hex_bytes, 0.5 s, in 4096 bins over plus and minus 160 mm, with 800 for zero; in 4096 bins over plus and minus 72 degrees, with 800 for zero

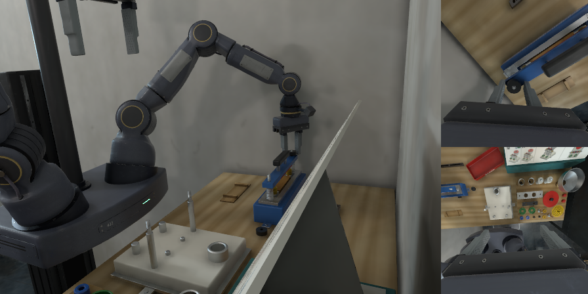R -181 -33 549, 0 100 0, -44 0 -90, 110. L 213 311 1034, 0 100 0, -92 0 -40, 39. Base. Camera 445, -2 26 97, 100 7 0

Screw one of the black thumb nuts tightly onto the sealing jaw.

8008008008008008000008037FD8037FD800390A2E800800800
